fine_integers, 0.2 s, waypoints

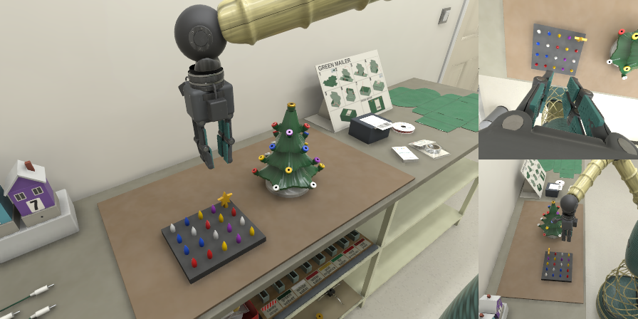R 604 198 1157, 0 0 -100, -3 -100 0, 28. Base. Camera 126 377 1466, 76 -37 -54, -47 -88 -5
60406,19844,115702,31386,-416,-62,2843,0,0,0

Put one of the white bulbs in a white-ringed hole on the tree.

65319,24186,108432,31417,-3,5,2469,54,0,3
